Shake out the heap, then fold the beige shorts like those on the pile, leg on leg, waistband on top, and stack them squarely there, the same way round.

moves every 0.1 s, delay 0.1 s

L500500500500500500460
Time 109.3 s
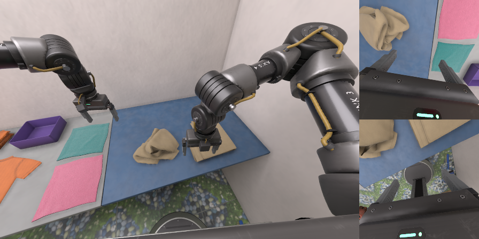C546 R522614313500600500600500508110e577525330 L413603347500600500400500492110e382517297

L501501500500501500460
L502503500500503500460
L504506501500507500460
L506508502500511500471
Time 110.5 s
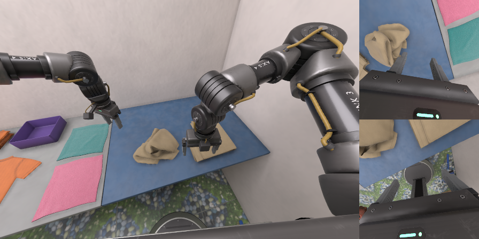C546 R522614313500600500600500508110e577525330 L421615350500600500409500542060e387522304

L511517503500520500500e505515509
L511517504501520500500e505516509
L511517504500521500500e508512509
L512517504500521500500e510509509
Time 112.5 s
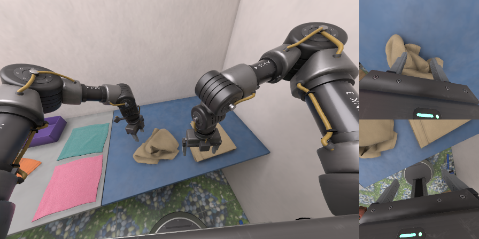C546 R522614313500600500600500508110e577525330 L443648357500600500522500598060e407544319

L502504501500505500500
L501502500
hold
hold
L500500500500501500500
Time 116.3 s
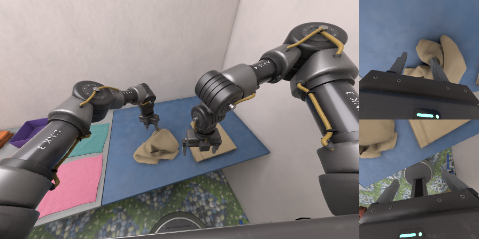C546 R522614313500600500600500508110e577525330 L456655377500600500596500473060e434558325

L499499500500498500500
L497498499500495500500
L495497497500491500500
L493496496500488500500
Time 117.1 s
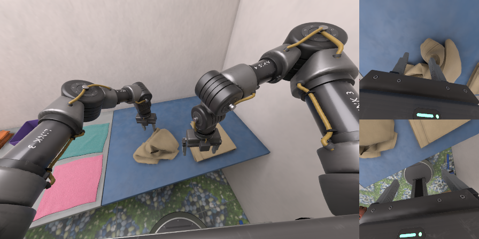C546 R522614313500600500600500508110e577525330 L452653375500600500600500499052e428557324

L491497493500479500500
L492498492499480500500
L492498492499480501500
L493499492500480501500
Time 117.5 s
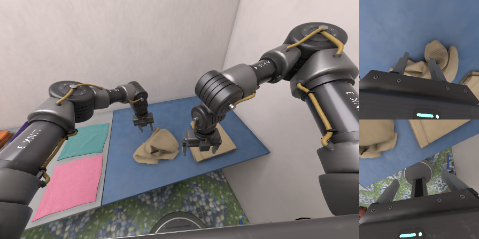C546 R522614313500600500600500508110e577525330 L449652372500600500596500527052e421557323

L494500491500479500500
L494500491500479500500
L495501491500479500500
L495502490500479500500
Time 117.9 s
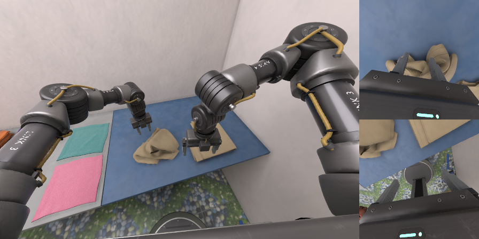C546 R522614313500600500600500508110e577525330 L447652369500600500585500552052e416558322

L495503490500480500500
L496504490500480500500
L496504489500479500500
L496505489500479500500e489501496
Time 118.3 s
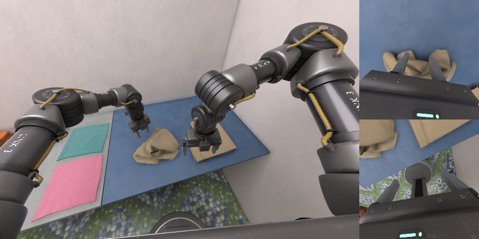C546 R522614313500600500600500508110e577525330 L445653364500600500565500576052e410561320

L497506488500480500500e491497497
L497507488500480500500e491500497
L497508487500479500500e490506496
L498509487500479500500
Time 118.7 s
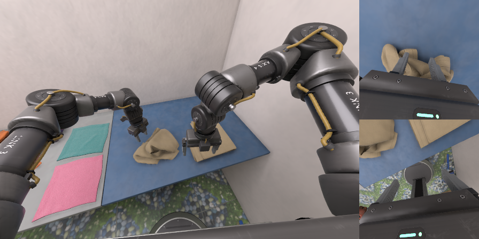C546 R522614313500600500600500508110e577525330 L444656360500600500545500589052e407561320

L498508489500482500500
L499507490499485500500
L499505493500489500500
L500503495500492500500
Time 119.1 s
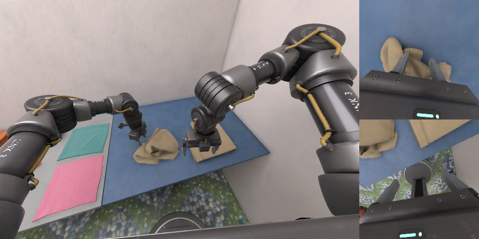C546 R522615313500600500600500508110e577526331 L443659356500600500523500597052e404565318

L500502497
hold
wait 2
L500501500
L501503500
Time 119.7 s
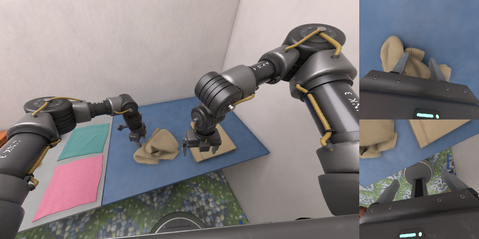C546 R522615313500600500600500508110e577526331 L443660355500600500518500598052e403566317

L501506499
L501507499
L501507500
L501506501500500499500
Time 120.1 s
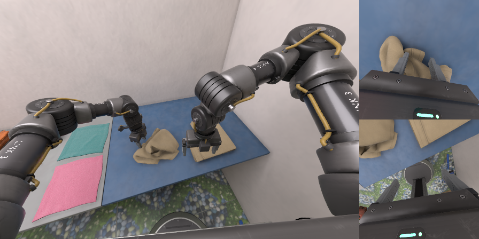C546 R522615313500600500600500508110e577526331 L443662355500600500518500598052e404568317

L501506500
L501506500
L501506500
L501506500
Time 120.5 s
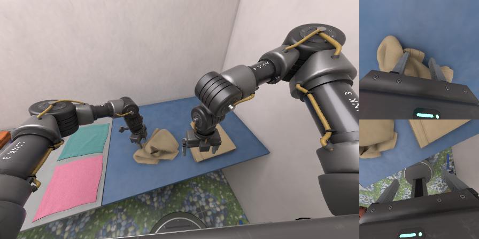C546 R522615313500600500600500508110e577526331 L444664355500600500518500598052e404569317

L501507500
L501507500
L501506500
L501505500
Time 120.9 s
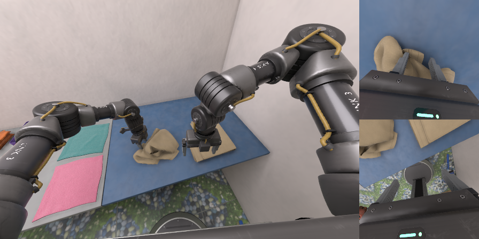C546 R522615313500600500600500508110e577526331 L444667355500600500518500598052e405571317

L500505500
L500506500
L500507499
L500500500
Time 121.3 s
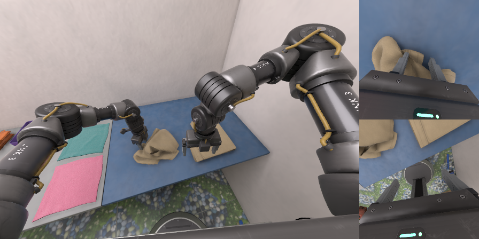C546 R522615313500600500600500508110e577526331 L444668356500600500518500598052e405572318

hold
hold
hold
hold
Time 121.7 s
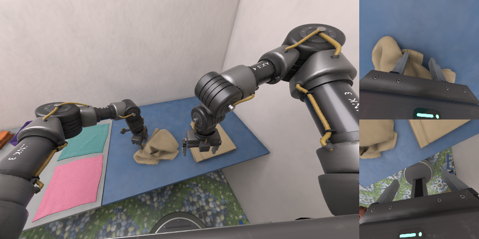C546 R522615313500600500600500508110e577526331 L444668356500600499518500598052e406572317

hold
hold
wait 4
L500498499500500500492
L500494499
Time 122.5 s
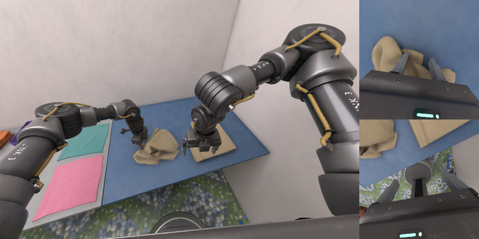C546 R522615313500600500600500508110e577526331 L444668356500600500518500598052e405572318

L499490500
L498489502501501500500
L497492503501502500500
L497497504500503500500
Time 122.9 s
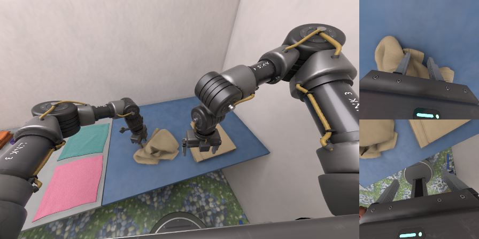C546 R522615313500600500600500508110e577526331 L444665356500600500519500598044e404570317

L497500504500503500500
L498501504500503501500
hold
hold
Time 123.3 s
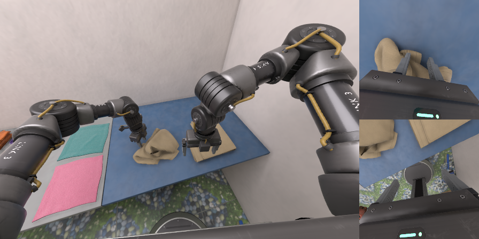C546 R522615313500600500600500508110e577526331 L443664357500600500522500597044e405569318

hold
hold
L500501500
L499504501
L498506501
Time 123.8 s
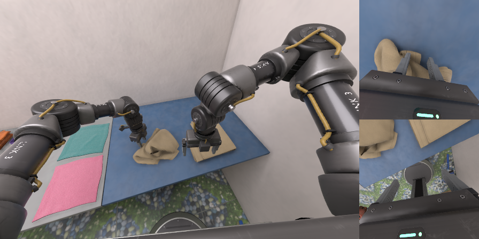C546 R522615313500600500600500508110e577526331 L443664357500600500523500597044e405569318

L499506500
L499505500
L500505500
L500505500
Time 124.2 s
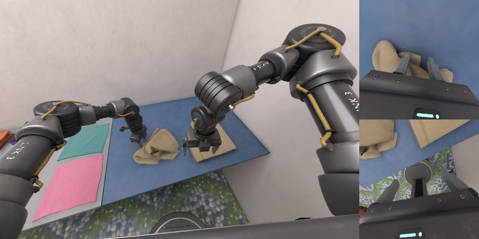C546 R522615313500600500600500508110e577526331 L442667357500600500523500597044e405571318

L501505500
L500504500
L500505500
L500505500
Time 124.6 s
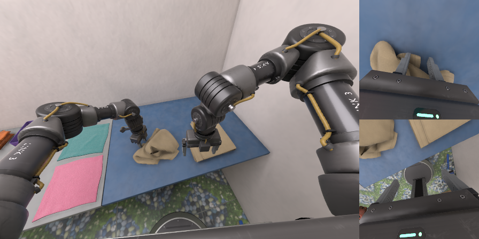C546 R522615313500600500600500508110e577526331 L442669357500600500523500597044e406572318

L500505500
L500505500
L500505499
L500506499
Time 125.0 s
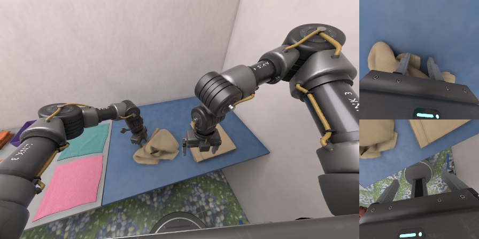C546 R522615313500600500600500508110e577526331 L442670358500600500523500597044e407573318

L500500500
hold
hold
hold
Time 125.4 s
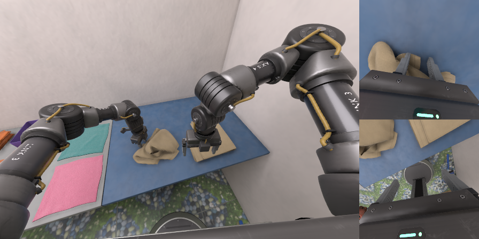C546 R522615313500600500600500508110e577526331 L442670358499600500523500597044e407573318

hold
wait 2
L500502500
hold
L500502500
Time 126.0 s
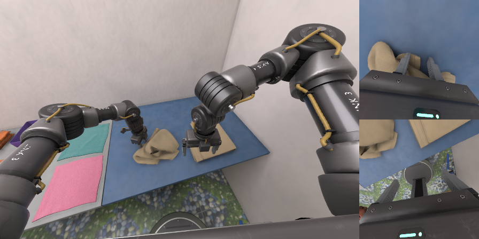C546 R522615313500600500600500508110e577526331 L442670358500600500523500597044e407573318

hold
L500503500
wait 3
L500503500500500499480
hold
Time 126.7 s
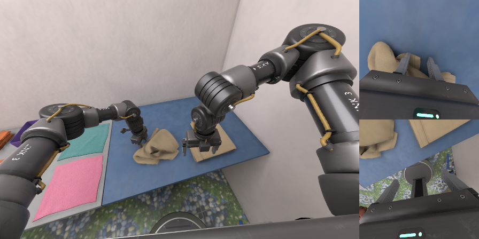C546 R522615313500600500600500508110e577526331 L442671358500600500523500597044e407573318

hold
hold
hold
L500502501
